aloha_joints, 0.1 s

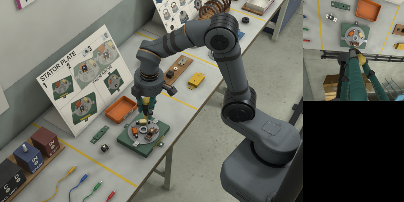R joints 0 -29 13 115 -20 58 -43, 504 137 210, 7 -3 -100, 86 -50 8, 37. Torso joints 770. Base. Camera -126 826 1274, 45 -51 -73, -74 -67 1
[-0.001, -0.504, 0.224, 2.009, -0.355, 1.008, -0.750, 0.29, 0.770, 0.000, 0.000, 0.000]

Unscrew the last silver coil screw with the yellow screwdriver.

[-0.071, -0.406, 0.243, 1.981, -0.384, 1.060, -0.306, 0.17, 0.770, 0.000, 0.000, 0.000]
